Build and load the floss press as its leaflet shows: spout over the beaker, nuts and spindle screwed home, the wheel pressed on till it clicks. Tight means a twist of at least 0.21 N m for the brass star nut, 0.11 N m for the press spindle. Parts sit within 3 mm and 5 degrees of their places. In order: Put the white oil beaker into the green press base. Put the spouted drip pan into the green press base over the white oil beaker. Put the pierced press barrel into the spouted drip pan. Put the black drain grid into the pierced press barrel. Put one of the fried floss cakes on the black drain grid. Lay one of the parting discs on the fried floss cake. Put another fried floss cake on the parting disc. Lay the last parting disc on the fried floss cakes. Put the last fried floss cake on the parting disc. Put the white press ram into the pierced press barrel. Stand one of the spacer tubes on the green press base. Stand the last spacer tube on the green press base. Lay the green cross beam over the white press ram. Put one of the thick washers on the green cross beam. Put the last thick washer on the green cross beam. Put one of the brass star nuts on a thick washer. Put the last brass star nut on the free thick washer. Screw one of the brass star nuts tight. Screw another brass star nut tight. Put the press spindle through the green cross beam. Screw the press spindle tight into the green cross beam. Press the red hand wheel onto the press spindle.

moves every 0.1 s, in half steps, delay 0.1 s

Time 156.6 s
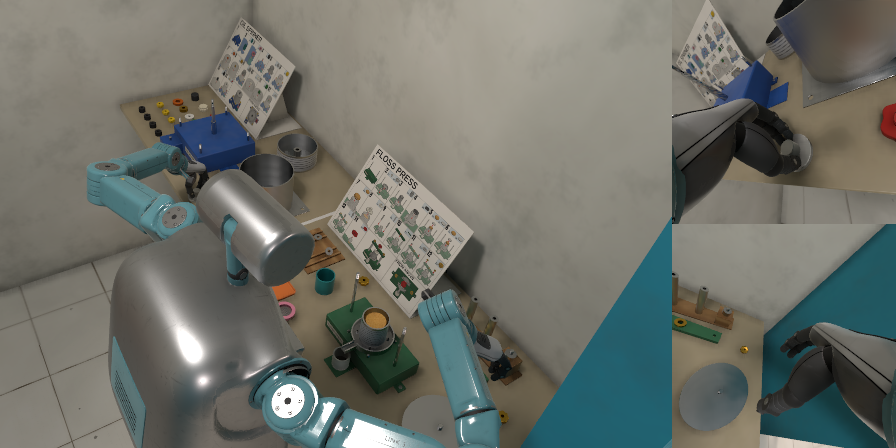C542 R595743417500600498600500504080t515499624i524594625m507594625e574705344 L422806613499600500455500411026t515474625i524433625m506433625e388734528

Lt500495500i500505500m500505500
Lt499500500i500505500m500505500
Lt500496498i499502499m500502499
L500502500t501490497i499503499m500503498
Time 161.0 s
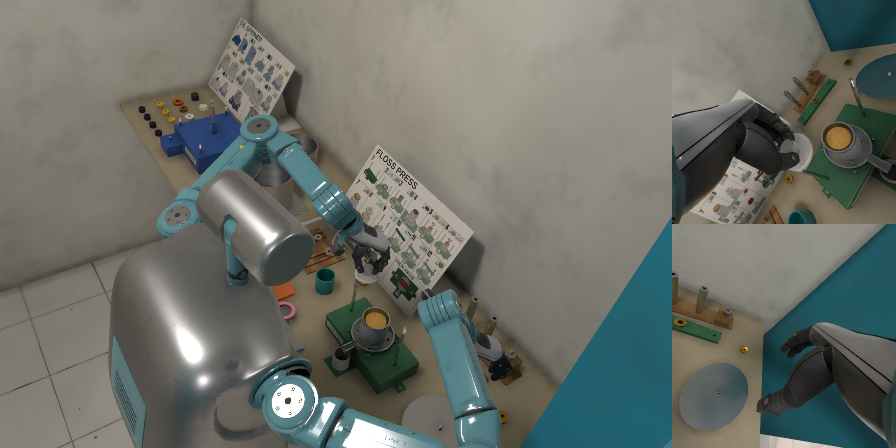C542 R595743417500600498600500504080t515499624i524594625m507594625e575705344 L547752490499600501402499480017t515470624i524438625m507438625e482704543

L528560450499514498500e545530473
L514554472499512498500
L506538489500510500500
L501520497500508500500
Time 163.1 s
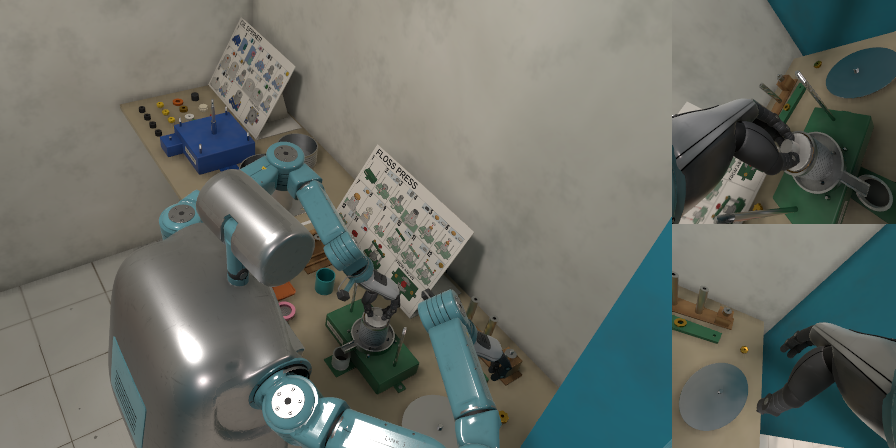C542 R595743417500600498600500504080t515499624i524594625m507594625e575705344 L556776476499600501400499495017t515470624i524438625m507438625e493717537

hold
hold
Re497490497
Re492476497
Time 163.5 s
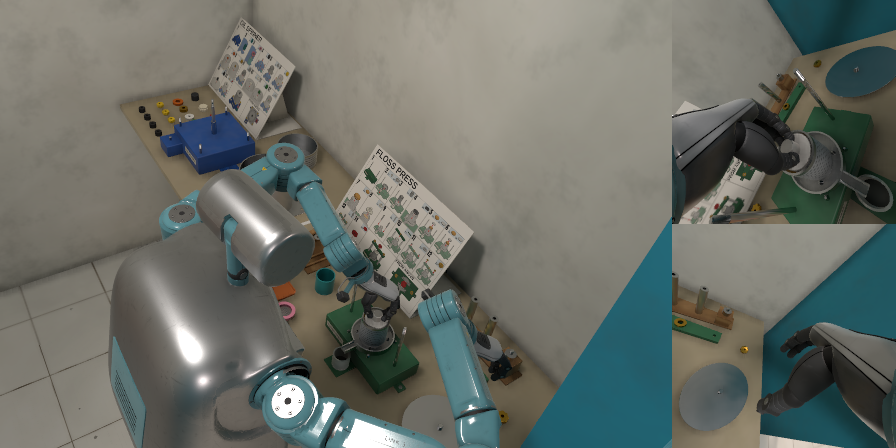C542 R595743417500600498600500504080t515499624i524594625m507594625e575705344 L556777476499600501400499495017t515470624i524438625m507438625e493718537

Re488464497
Re487464495
Re486464498
Re485462500
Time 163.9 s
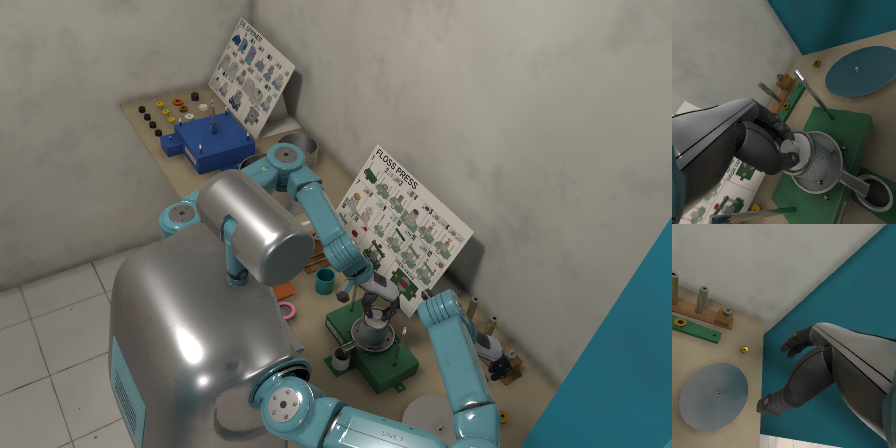C542 R595743417500600498600500504080t515499624i524594625m507594625e572699343 L556777476499600501400499495017t515470624i524438625m507438625e493718537

Re483460501
Re481458502 Lt502488497m499507497
Re485468500
hold
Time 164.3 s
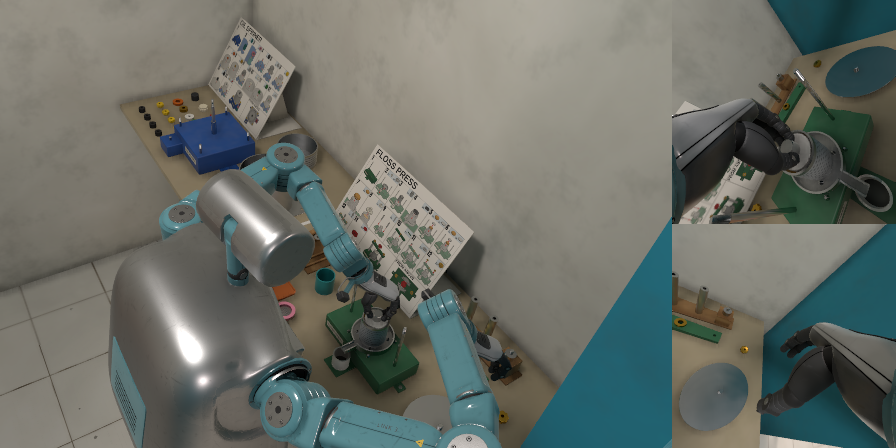C542 R595743417500600498600500504080t515499624i524594625m507594625e569690343 L556777476499600501400499495017t516470624i524438625m507438625e493718537

hold
Ri500499500m500499500 Li499506498m500505498
Rt500506500i500493500m500494500 Lt500494499i499503499m500503499
Rt500511500i500488500m500488500 Lt500501500i500499500m500499500
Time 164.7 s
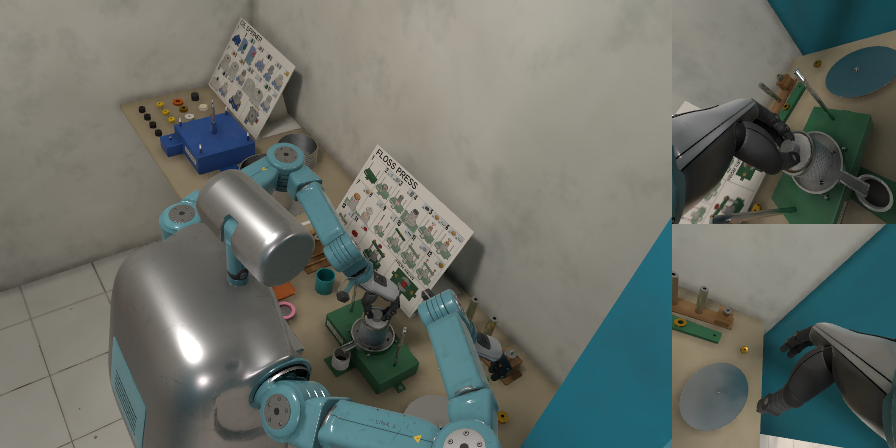C542 R595743417500600498600500504080t515499624i524594625m507594625e568688343 L556777476499600501400499495017t516470624i524438625m506438625e493718537

Rt500511500i500488500m500488500
Rt500511500i500488500m500488500 Lt500501500i500498500m500498500
Rt500510500i500495500m500490500 Lt500502500i500498500m500498500
Rt500510500i500495500m500495500 Lt500503500i500497500m500497500
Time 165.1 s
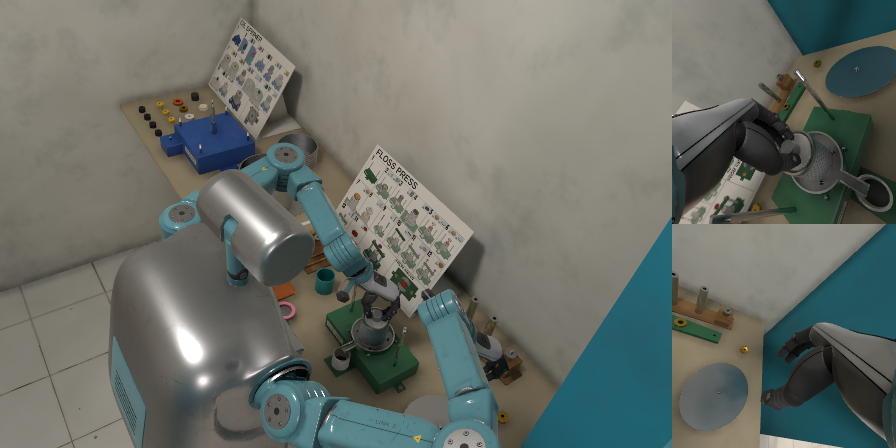C542 R595743417500600498600500504054t515511625i524580625m507581625e568689343 L556777476499600501400499495020t516472624i524436625m506437625e493718537

Rt500503500i500496500m500496500 Lt500506500i500494500m500493500
Rt500503500 Lt499505500i500494500
Lt499503500
Rt500504500i499498500m500498500
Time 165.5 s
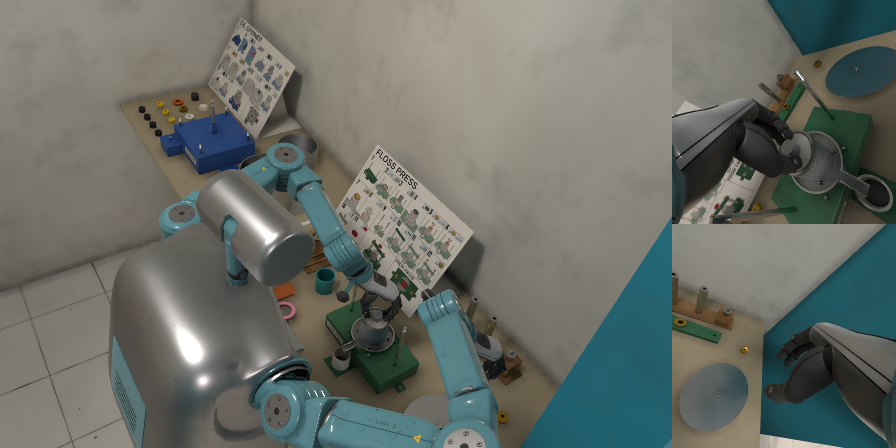C542 R595743417500600498600500504040t516518625i524574625m506574625e568689343 L556777476499600501400499495031t516477625i524430625m506430625e493718537

Rt500502500i500499500m500499500
Rt499500500m500501500
R502488504500496500500i500501500m500501500 L500492500
R502472510500492500500t500499500e502502499 L500478500
R509462529500486500500e512506517 L496460511500498500500
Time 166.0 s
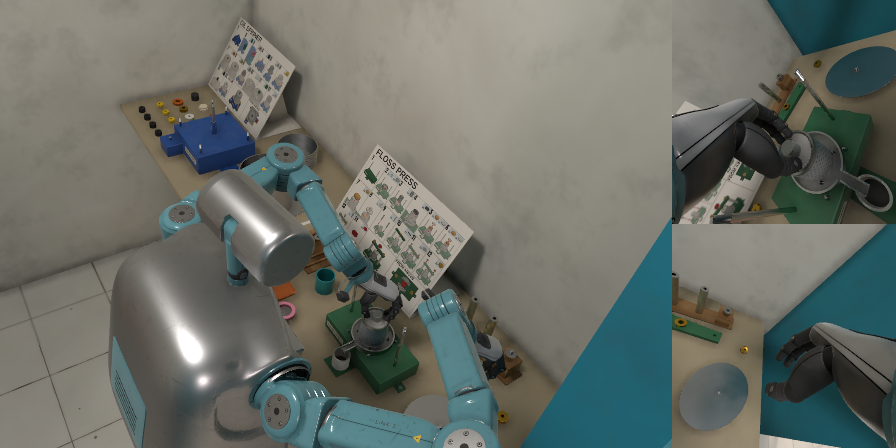C542 R595743417500600498600500506037t515521625i524573625m506573625e568688343 L556776476499600501400499495034t515478625i524429625m506429625e493718537

R519460557500482500500e520498539 L490444526500494500500
R527470584500480500500e521482565 L482438548500490500500
R530484601502480499500 L474438569498488501500e438460537
R531498607502480499500 L468440580498488501500
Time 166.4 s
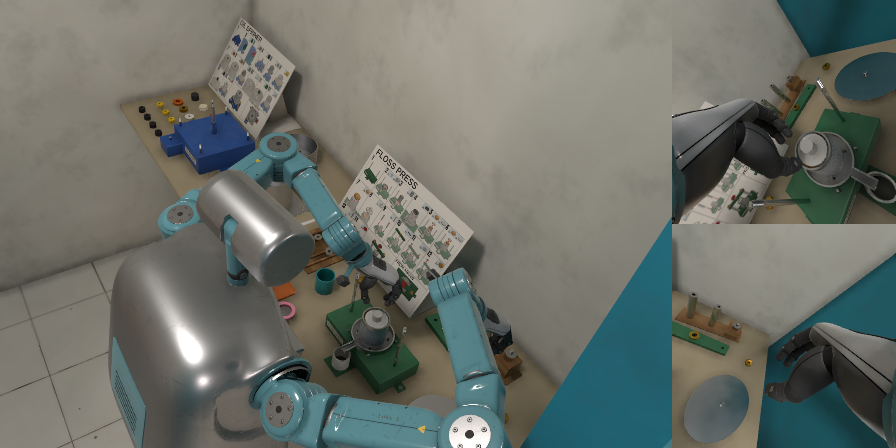C542 R599735428500600498598500517038t515520625i524573625m506573625e571687351 L554766482500600501400500491034t515478625i524429625m506429625e488711540

R533508606502478499500 L467442583500486500500
R534518605502478499500 L468448585500486500500
R534524605502480499500 L469450587500486500500
R532530604502480499500e510516585 L467450587500486500500
